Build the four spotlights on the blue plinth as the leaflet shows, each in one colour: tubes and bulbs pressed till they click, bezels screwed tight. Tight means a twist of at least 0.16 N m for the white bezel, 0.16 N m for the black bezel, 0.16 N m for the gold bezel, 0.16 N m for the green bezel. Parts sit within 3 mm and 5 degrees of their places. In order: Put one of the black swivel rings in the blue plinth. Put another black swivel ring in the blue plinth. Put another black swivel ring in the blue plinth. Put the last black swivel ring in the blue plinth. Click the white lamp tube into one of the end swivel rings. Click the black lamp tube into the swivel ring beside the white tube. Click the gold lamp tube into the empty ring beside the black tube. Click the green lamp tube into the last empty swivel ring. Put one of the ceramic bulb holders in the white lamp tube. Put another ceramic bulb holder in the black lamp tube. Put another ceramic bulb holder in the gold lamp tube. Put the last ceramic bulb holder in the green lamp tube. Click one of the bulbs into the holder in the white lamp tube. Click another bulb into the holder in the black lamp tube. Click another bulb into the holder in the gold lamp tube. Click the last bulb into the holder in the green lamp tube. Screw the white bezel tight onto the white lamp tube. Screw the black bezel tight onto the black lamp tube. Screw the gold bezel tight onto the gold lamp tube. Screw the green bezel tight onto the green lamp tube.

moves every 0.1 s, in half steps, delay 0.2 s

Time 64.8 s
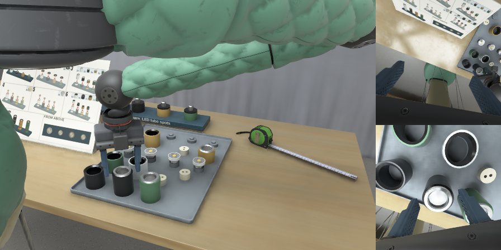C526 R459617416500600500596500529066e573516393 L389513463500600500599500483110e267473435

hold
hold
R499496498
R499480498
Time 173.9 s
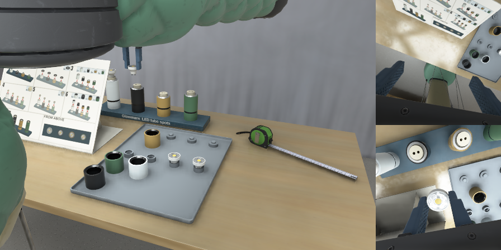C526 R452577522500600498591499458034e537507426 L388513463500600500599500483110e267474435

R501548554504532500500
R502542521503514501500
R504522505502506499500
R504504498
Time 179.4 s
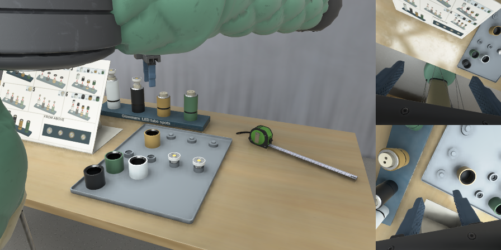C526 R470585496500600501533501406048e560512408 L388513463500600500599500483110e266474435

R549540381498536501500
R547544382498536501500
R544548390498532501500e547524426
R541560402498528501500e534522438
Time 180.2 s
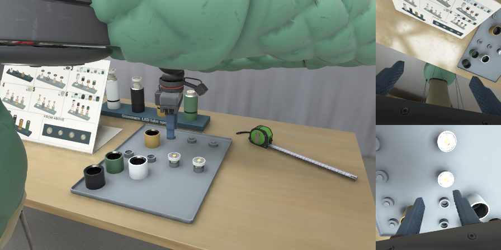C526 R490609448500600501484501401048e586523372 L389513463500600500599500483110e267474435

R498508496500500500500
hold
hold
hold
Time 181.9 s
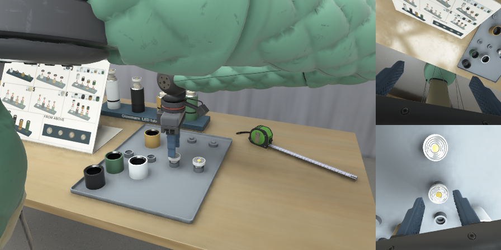C526 R490619447500600500482500402048e585527372 L389513463500600500599500483110e267474435

hold
hold
hold
R499498498
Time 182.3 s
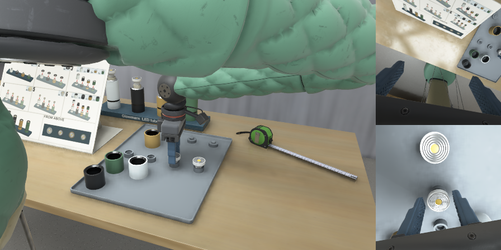C526 R490624447500600500482500402036e584528373 L389513463500600500599500483110e267474435

hold
hold
R499494498
R499492498
R499486498
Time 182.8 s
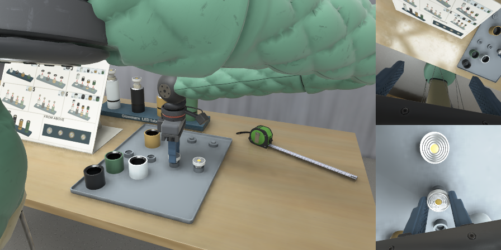C526 R490624447500600500482500402034e584529373 L389513463500600500599500483110e267474435

R497478499
R498468501500498500500
R498458505500496500500
R498450510500494500500
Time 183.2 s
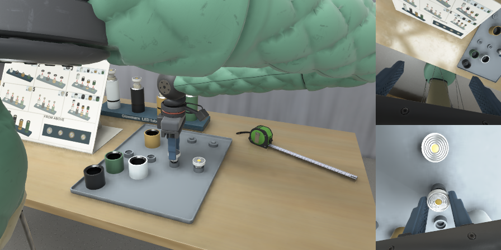C526 R490620447500600500482500402034e585528372 L389513463500600500599500483110e267474435

R496446517500490500500e493476520
R494444531500484500500
R492448543500476500500
R491454550500472500500
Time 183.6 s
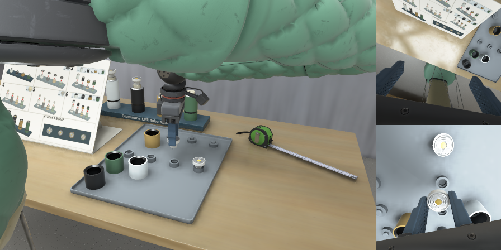C526 R490610451500600500489500401034e585523373 L389513463500600500599500483110e267474435

R489450561500466500500
R486454584502454499500e462480564
R481456608502440499500e448478581
R480462622500434500500e437486588
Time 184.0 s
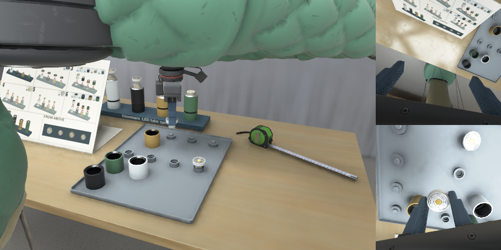C526 R488600463500600499513500401034e582519380 L389513463500600500599500483110e267474435

R480468622500434500500e434490585
R480472622502432499500e429496583
R482470621504432498500e422494583
R481472619502432499500e417496581
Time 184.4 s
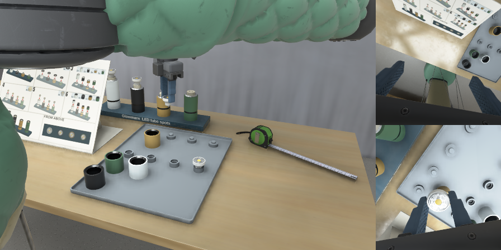C526 R484593491500600499559499419034e570514397 L389513463500600500599500483110e267474435

R482478616502434499500e409502582
R481492614503436501500e405510578
R485512602503444501500e407520568
R493528564502464499500
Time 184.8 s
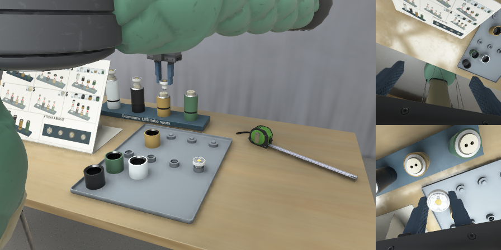C526 R479588518500600499591500459034e554512413 L389513463500600500599500483110e267474435

R497532529502480499500
R502518506
R504506498
R503498497502500499500
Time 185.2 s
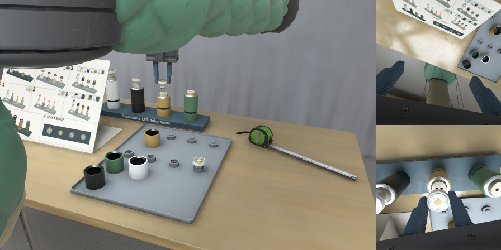C526 R477594531500600499598500483034e542515422 L388513463500600500599500483110e267474435

hold
R499500498
R499506498
R501512497
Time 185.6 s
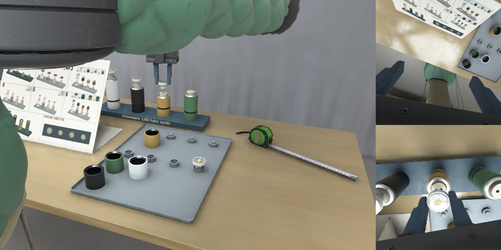C526 R477594530500600500598500483034e542515422 L389513463500600500599500483110e266474435

R503512497
R503510497
R501508497
R501508497
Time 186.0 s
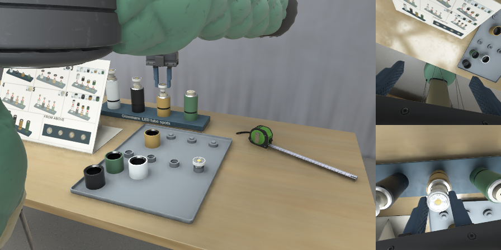C526 R477597531500600500598500483034e541517422 L388513463500600500599500483110e267474435

R501510497
R500512496
R500516496
R501520497
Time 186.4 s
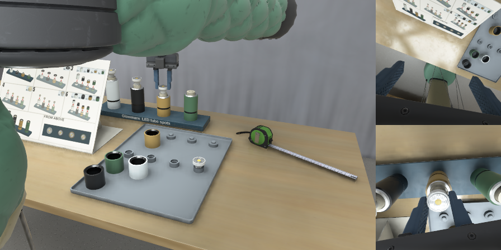C526 R477599531500600500598500483034e541518422 L388513463500600500599500483110e267474435

hold
hold
R501508497
R500500496
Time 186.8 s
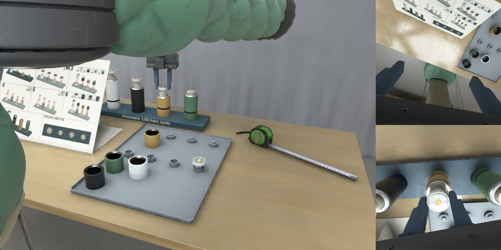C526 R477599531500600500598500483034e540519423 L388513462500600500598500483110e267474435

R500498496
hold
hold
hold
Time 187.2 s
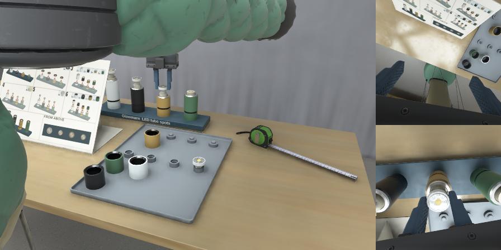C526 R477599531500600500598499483034e541518422 L389513463500600500599500483110e267474435

R501498497501500502514
hold
hold
R501496497500500500500
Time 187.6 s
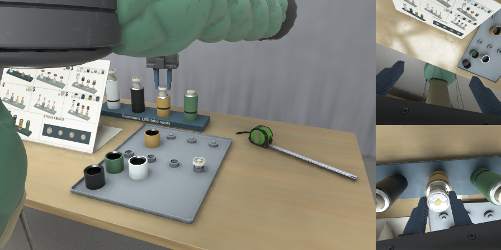C526 R477599531500600500598500483045e541518422 L388513463500600500599500483110e267474435

hold
hold
R500492496
R502476495e485492511
R504458490
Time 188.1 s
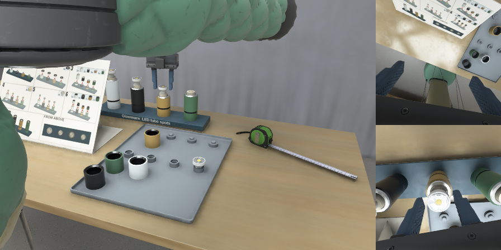C526 R477599531500600500598500483048e541518422 L388513463500600500599500483110e266474435

R514446461
R526448428500498500500
R539470398e570490446
R544494379498496501500e576500435
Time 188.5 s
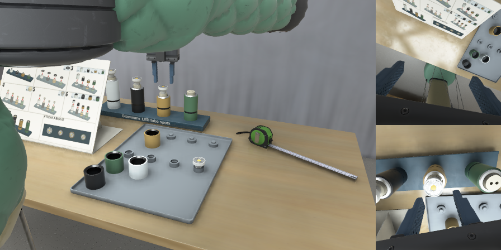C526 R479590525500600500598500483048e546514420 L388513463500600500598500483110e267474435

R544514375498496501500e571510433
R542528375498496501500e568512430
R541536378e563516428
R541536378498498501500e559516425
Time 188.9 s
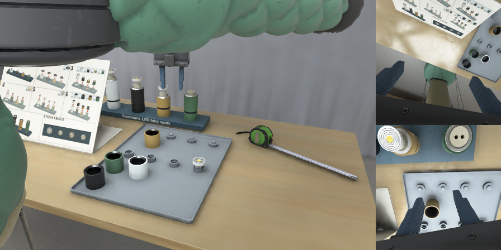C526 R488590499500600501599500486048e565511404 L389513462500600500599500483110e266474435

R543536375498496501500
R542536373498496501500
R541534376500496500500
R541538376e545508416
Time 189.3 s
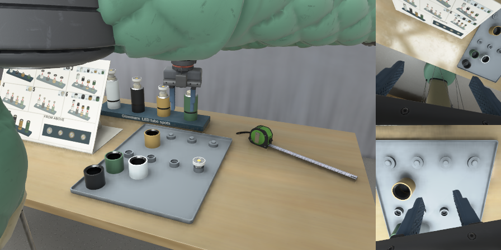C526 R497598473500600500599500488048e580514384 L389513463500600500599500483110e267474435

R538544386497498499500
R531546404497496499500
R519546433
R510536467
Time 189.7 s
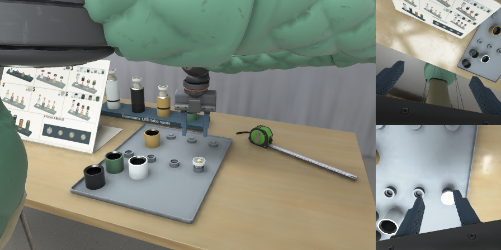C526 R506608447500600500600500490048e591515364 L389513462500600500599500483110e267474435

R503520486
R498504496500500500500
R497496499
hold
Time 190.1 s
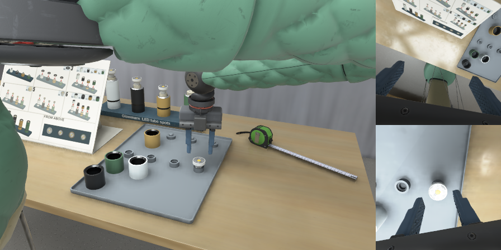C526 R508615440500600500600500491048e593518357 L389513463500600500599500483110e267474435

hold
hold
R497510499
R497524499
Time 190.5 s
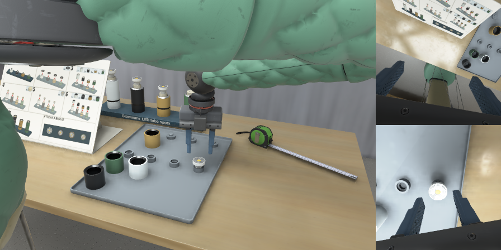C526 R508614440500600500600500491048e594518356 L389513463500600500598500483110e267474435

R498532496
R498530496
R499524498e493506518
R499516498500500500476e494506516
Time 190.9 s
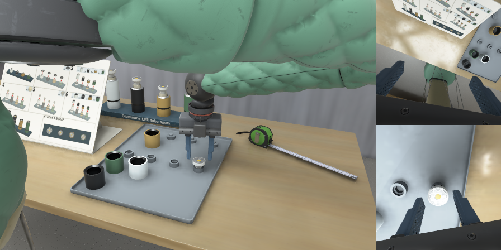C526 R508620440500600500600500491048e593520357 L389513463500600500599500483110e267474436

R497506499e496508510
Re493506514
hold
hold
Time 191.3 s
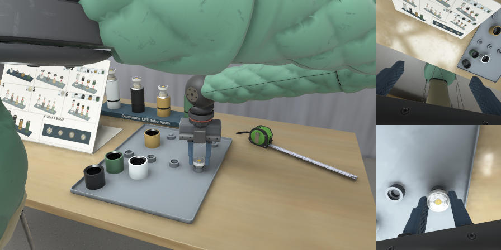C526 R508624440500600500600500491035e592522358 L389513463500600500599500483110e267474435

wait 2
R499494498
R499492498
R498486496
R497478499
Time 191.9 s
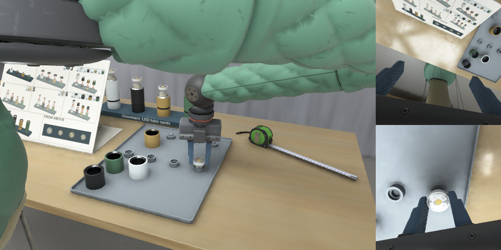C526 R508623440500600500600500491035e592521358 L389513463500600500599500483110e267474435

R498468501502502499500
R498458505502504499500
R498448510500506500500
R497446514498510501500
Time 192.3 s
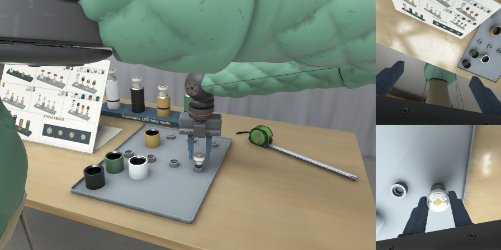C526 R508618441500600500600500490035e593520357 L389513463500600500599500483110e267474435

R496446526500516500500
R495446539500522500500e487484536
R494450548500526500500e484482544
R495450559500532500500
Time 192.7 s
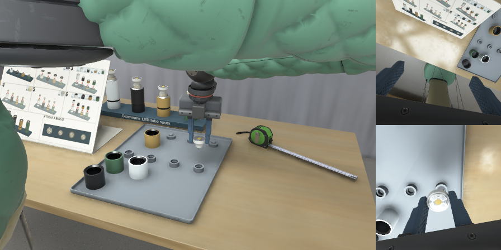C526 R508607446500600500598500480035e593517358 L389513463500600500599500483110e267474435

R493448581500546500500
R493446605502558499500
R490454615499564498500e452494592
R491460617499566498500e448496592
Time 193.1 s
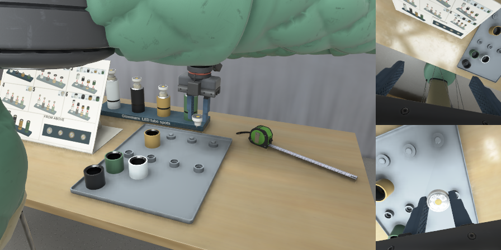C526 R507596462499600500587500451035e590514367 L389513463500600500599500483110e267474435

R490462619502566499500e444498589
R490464619502566499500e437498592
R492464619502568499500e434500589
R493470616504566498500e427504590
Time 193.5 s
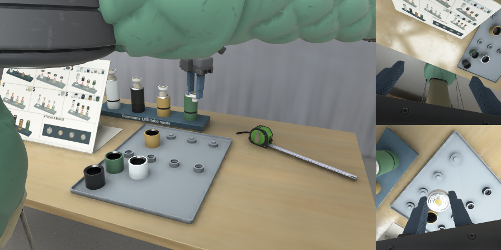C526 R505588489500600499553499415035e580512384 L389513463500600500599500483110e267474435

R493486612502562499500e422512588
R493506601502556499500e422516581
R495524565502538499500
R498528531504520498500
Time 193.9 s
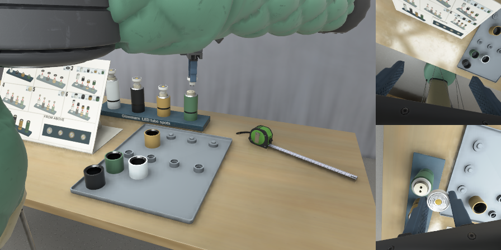C526 R504584514499600499507499400035e566511402 L389513463500600500599500483110e267474435

R503518507
R504504498
R503498497500500500500
hold
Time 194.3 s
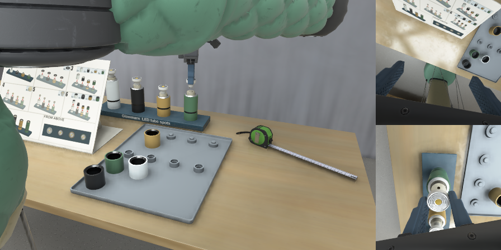C526 R503589521500600500493500400035e560514408 L389513463500600500599500483110e267474435

R499500498
R497506499
R497512499
R499512498
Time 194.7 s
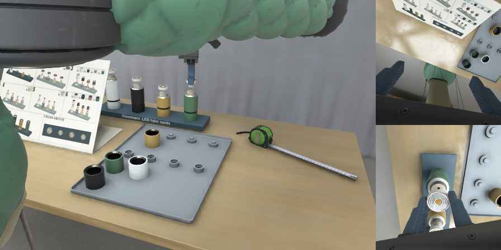C526 R503589521500600500493500400035e560514408 L389513463500600500599500483110e266474435

R500510496
R500508496
R501508497
R501510497
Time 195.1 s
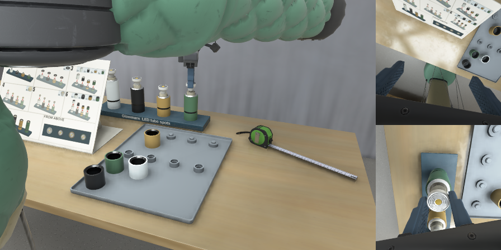C526 R503593521500600500493500400035e559516408 L389513463500600500599500483110e266474435

R499512498
R501516497
R501520497
hold
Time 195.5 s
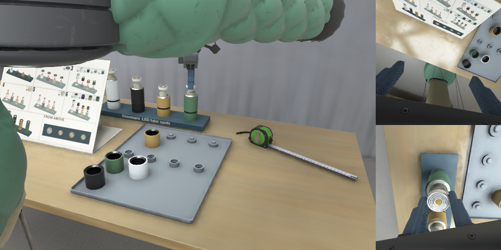C526 R503594522500600500493500400035e559517408 L389513462500600500599500483110e267474435

hold
R501508497
R501500497
R501498497
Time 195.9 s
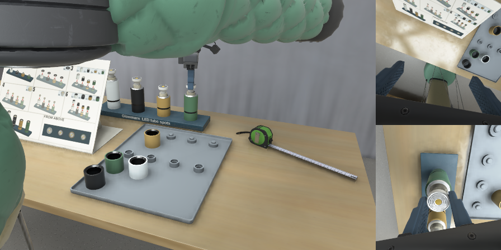C526 R503594521500600500493500400035e559517409 L389513463500600500599500483110e267474436

hold
hold
hold
R498498496500500500513
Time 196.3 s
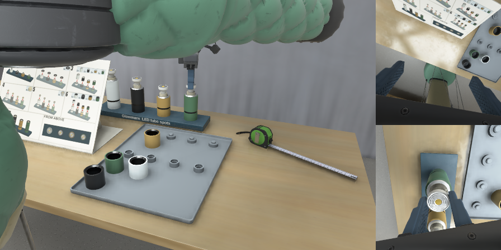C526 R503594522500600500493500400035e559517409 L389513463500600500599500483110e267474435

R499498498500500500500
hold
hold
R500496496
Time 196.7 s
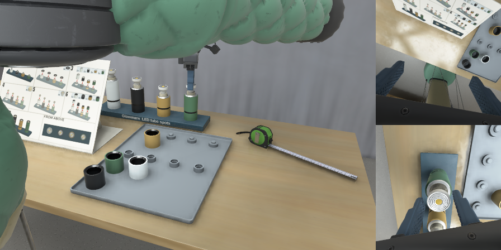C526 R503594522500600500493500400048e559517409 L389513463500600500599500483110e267474435

R500494496
R501490497
R500476496e487492514
R495460489500494500500
R484448463500476500500
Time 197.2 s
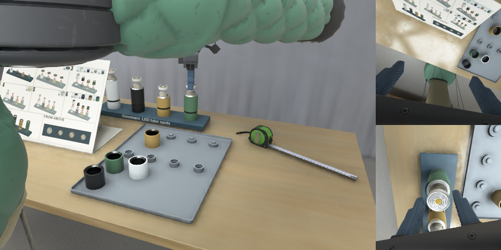C526 R503593521500600500493500400048e559517408 L389513463500600500599500483110e267474435

R473448431500456500518
R460470402500436500500e531490470
R451496384500424500500e533498464
R448518379498420501500e526512469
